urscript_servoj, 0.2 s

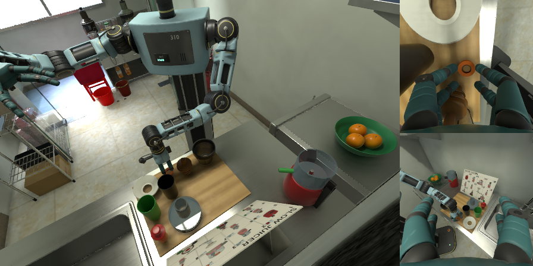R joints 74 58 -35 74 -54 94 -136, 526 -274 556, 17 88 -45, 97 -23 -10, 112, tips 19 -66 131, 19 66 131, -19 66 131, -19 -66 131. L joints 37 -2 -57 69 29 -92 88, 442 -34 68, 0 0 -100, -82 -57 0, 30, tips 19 23 131, 19 -23 131, -19 -23 131, -19 23 131. Torso joints 934. Base. Camera 894 287 825, -65 -19 -73, -15 98 -12
servoj([1.2868, 1.0043, -0.6127, 1.2875, -0.9378, 1.6441, -2.3694]) # right
rq_move(0) # right
set_thumb([0.019, -0.066, 0.131]) # right
set_index([0.019, 0.066, 0.131]) # right
set_middle([-0.019, 0.066, 0.131]) # right
set_ring([-0.019, -0.066, 0.131]) # right
servoj([0.6375, -0.0351, -0.9987, 1.2106, 0.5044, -1.6090, 1.5356]) # left
rq_move(187) # left
set_thumb([0.019, 0.023, 0.131]) # left
set_index([0.019, -0.023, 0.131]) # left
set_middle([-0.019, -0.023, 0.131]) # left
set_ring([-0.019, 0.023, 0.131]) # left
set_torso([0.934])
set_base([0.000, 0.000, 0.0000])

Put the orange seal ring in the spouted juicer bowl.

servoj([1.2866, 1.0043, -0.6126, 1.2866, -0.9374, 1.6445, -2.3702]) # right
servoj([0.6189, -0.0519, -1.0115, 1.1272, 0.4859, -1.5261, 1.5165]) # left
rq_move(188) # left
set_thumb([0.018, 0.023, 0.131]) # left
set_base([0.000, 0.000, 0.0003])
